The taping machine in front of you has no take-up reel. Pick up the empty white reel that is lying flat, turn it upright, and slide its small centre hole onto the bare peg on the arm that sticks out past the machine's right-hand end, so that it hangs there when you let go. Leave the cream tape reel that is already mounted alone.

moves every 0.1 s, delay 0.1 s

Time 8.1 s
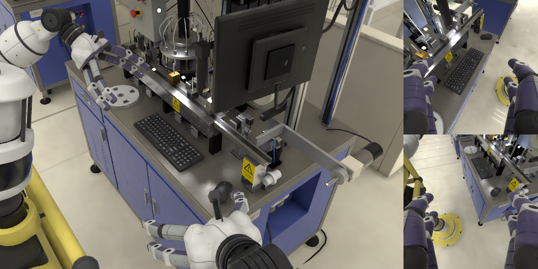C542 R500688380468560573592501539201t529383735i529616735m471616735r471384735e562732256 L430696540572563470461501408202t529617735i529383734m471383734r471617734e273708545

hold
L497503505500497501500
R501500499 L493508513500493502500
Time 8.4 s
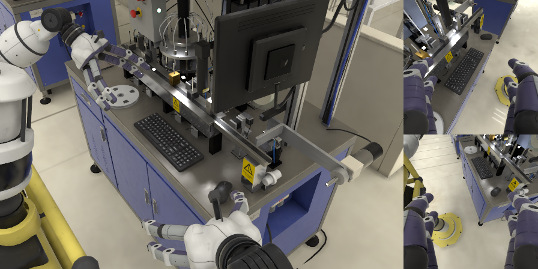C542 R500688380468560573592501539201t529383735i529616735m471616735r471384735e562732256 L430697540572563471462501408202t529617735i529383734m471383734r471617734e273708545

R502500497 L488514522500489503500
R504500495 L485518528500486504500
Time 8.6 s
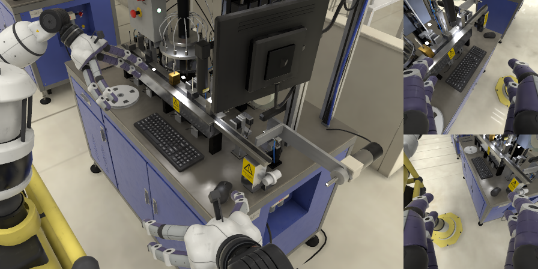C542 R501688379468560574592501539201t529383735i529616735m471616735r471384735e561732256 L427700545572565476469500405202t529617735i529383734m471383734r471617734e268706542

R505500493 L483521533500483504500
R506500492 L481523535500481504500
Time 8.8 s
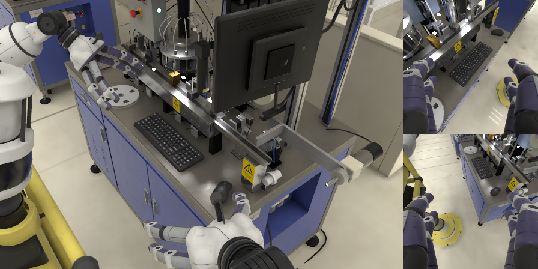C542 R502688378468560574592501539201t529383735i529616735m471616735r471384735e561733254 L424704552573567484481498402202t529617735i529383735m471383734r471617734e262703539

R507500491 L480522536500481504500
R508500490 L480523538501480504500
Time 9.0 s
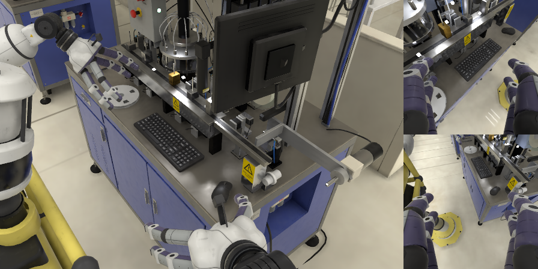C542 R503688376468560574592501539201t529383735i529616735m471616735r471384735e560734252 L420709560572569494494497400202t529617735i529383735m471383734r471617734e256700534

R509500489 L481523538501480504500
R509500488 L481524538500480504500
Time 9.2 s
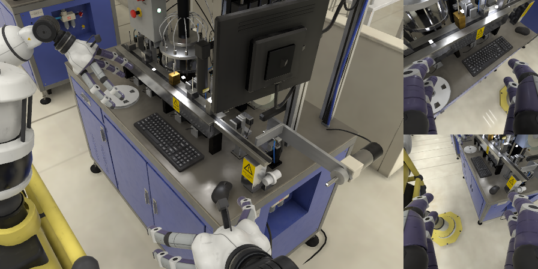C542 R505688374468560574592501539201t529383735i529616735m471616735r471384735e559734250 L416714568571571503508497400202t529617735i529383735m471383735r471617735e252697531

R510500487 L480523539500479504500
R510501488 L481524539500480504500
